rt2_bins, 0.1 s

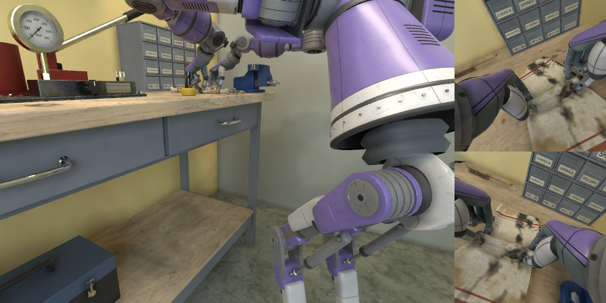R 583 227 918, -18 17 -97, 72 69 -1, 6, tips 16 37 125, 15 73 126, 7 43 74, -10 40 66. L 503 307 915, 17 -19 -97, -71 -70 1, 0, tips 16 -38 122, 18 -56 123, 7 -45 63, -10 -43 56. Camera -492 464 939, 93 -25 -27, -26 -97 1

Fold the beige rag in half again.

0 128 128 127 128 128 128 255 129 136 124 130 119 125 128 128 126 128 128 126 128 128 128 128 128 128 255 128 128 128 128 128 128 128 128 128 128 128 128
